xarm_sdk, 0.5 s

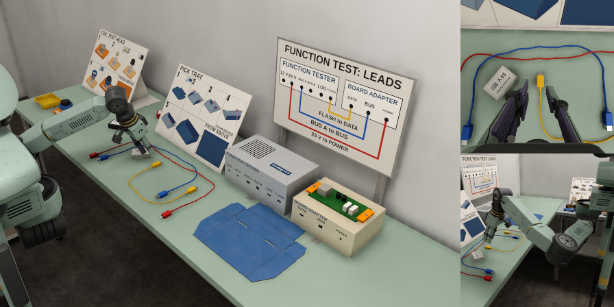R 695 213 78, 38 0 -92, 0 -100 0, 32. Base. Camera -4 -968 909, 58 62 -53, 73 -68 0
arm.set_servo_cartesian([695.5, 212.7, 77.6, 179.9, -22.5, 0.0])
arm.set_gripper_position(224)
base.move(0.0, 0.0, 0.0)

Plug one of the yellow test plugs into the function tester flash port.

arm.set_servo_cartesian([708.2, 205.6, 35.9, 179.9, -22.6, -0.5])
base.move(0.0, 0.2, 0.0)
